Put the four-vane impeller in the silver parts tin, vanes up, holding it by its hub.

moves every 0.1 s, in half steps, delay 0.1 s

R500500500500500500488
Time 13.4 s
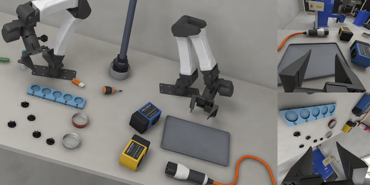C544 R470830590546571446588454514075 L638843572463530412409508541075

R503506486496498503500
R509518462491494509475
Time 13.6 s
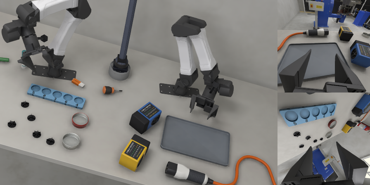C544 R470830589545571446588455514063 L638843572463530412409508541075

R515530435486490513500
R521536416482488517488
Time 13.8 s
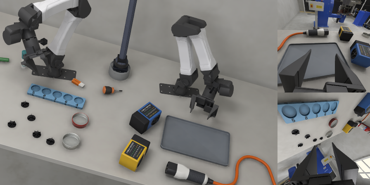C544 R471833583544570444589460519050 L638843572463530412409508541075

R523538403478488520500
R527538396476486519488
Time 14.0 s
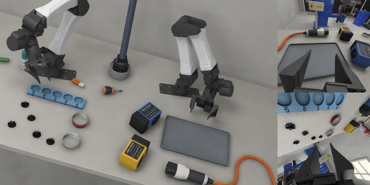C544 R473837573542569441591468526038 L638843572463530412409508541075

R527538396476486519500
R526542398478488520500
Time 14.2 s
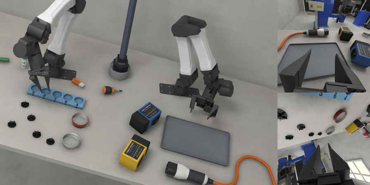C544 R476840563540566437591476533026 L638843572463530412409508541075

R528548399478488520500
R528552402478486520500
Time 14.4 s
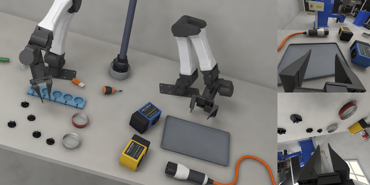C544 R478844552538564433591486538026 L638843572463530412409508541075

R526554414481486519500
R521552432482488516500
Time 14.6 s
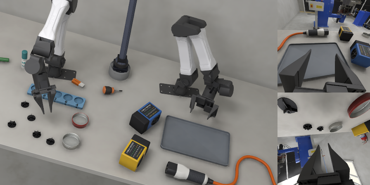C544 R481848543538561430590494544026 L638843572463530412409508541075

R516546450486492513500
R512540470491494509500
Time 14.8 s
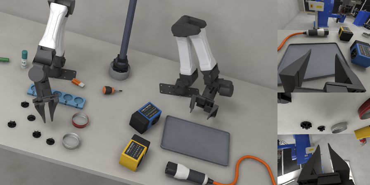C544 R482853537537559428589501546026 L638843572463530412409508541075

R509526484494496506500
hold
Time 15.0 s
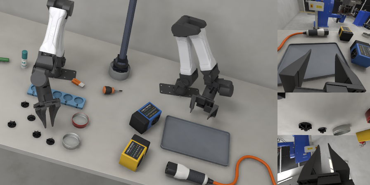C544 R483855536537558428588504548026 L638843572463530412409508541075

R501506498
hold
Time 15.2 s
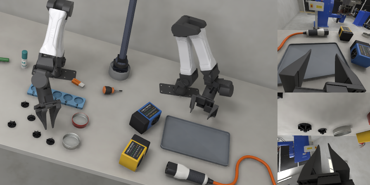C544 R483856535537558427588504548026 L638843572463530412409508541075

hold
R504510497502500501500
R505520491504500502500
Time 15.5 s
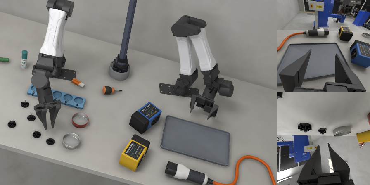C544 R484856535537558427588504548026 L638843572463530412409508541075

R509530484
R511532476504500500500
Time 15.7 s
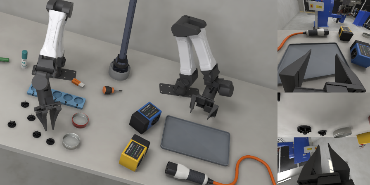C544 R484858535537559428588504548026 L638843572463530412409508541075

R510528473504500500500
R509524475
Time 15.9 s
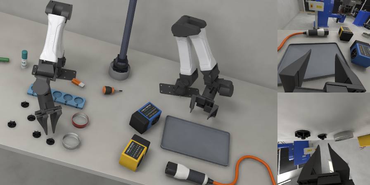C544 R485862532537561430588502548026 L638843572463530412409508541075

R508520481502500501500
R505516487
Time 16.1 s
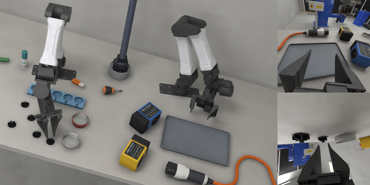C544 R486865531537562431588502548026 L638843572463530412409508541075

R501508489
hold
